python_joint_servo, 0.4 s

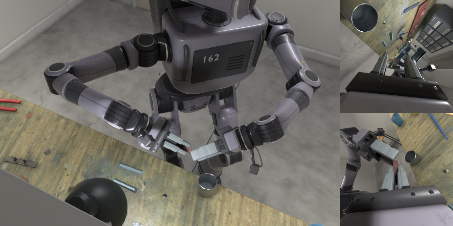R joints 82 82 -71 114 -52 53 6, 435 -250 167, 37 76 -53, 45 -64 -62, 13. L joints 85 -7 -73 54 -59 57 64, 468 -215 158, -18 -86 -47, 36 -50 79, 46. Torso joints 326. Camera 942 -482 935, -62 23 -75, 32 95 3
right.servo_j([1.428, 1.435, -1.235, 1.996, -0.904, 0.917, 0.099])
right.gripper.move(0.013)
left.servo_j([1.479, -0.120, -1.271, 0.942, -1.024, 1.001, 1.118])
left.gripper.move(0.046)
torso.move(0.326)

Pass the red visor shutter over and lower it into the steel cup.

right.gripper.move(0.000)
left.servo_j([1.477, -0.127, -1.273, 0.936, -1.026, 0.997, 1.116])
left.gripper.move(0.006)
